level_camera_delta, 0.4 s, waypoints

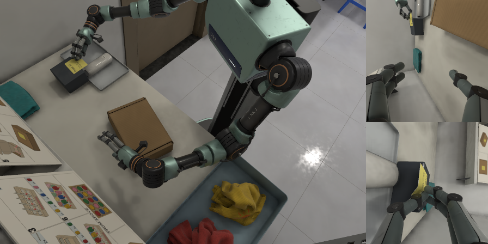R -375 971 887, -29 31 -91, -9 -95 -30, 0, tips 0 -6 144, 12 2 146, -12 4 146. L -155 918 421, -70 44 57, 34 90 -28, 90, tips 0 54 145, 12 -53 147, -12 -53 147. Base. Camera 1080, 11 86 51, 99 -12 0

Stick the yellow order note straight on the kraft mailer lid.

R500502500500501500500t500503499i500496498m500496499 L499500500500500500505t500504500i500496500m500497500 B500500500
